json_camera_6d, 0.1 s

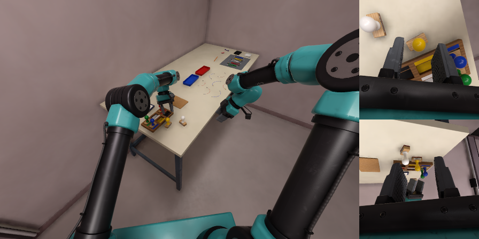R 215 -20 746, -48 55 68, -15 71 -69, 43. L -74 -54 855, 18 94 30, -92 27 -27, 43. Camera 703, 0 -70 -72
{"right": {"position": [0.215, -0.020, 0.746], "rotation": [0.862, 0.436, 0.259, -0.154, 0.712, -0.685], "gripper": 0.043}, "left": {"position": [-0.074, -0.054, 0.855], "rotation": [0.335, 0.223, -0.915, -0.924, 0.268, -0.273], "gripper": 0.043}}

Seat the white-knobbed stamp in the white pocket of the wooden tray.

{"right": {"position": [0.215, -0.020, 0.746], "rotation": [0.862, 0.436, 0.259, -0.154, 0.712, -0.685], "gripper": 0.043}, "left": {"position": [-0.026, -0.044, 0.864], "rotation": [0.260, 0.240, -0.935, -0.954, 0.215, -0.210], "gripper": 0.043}}
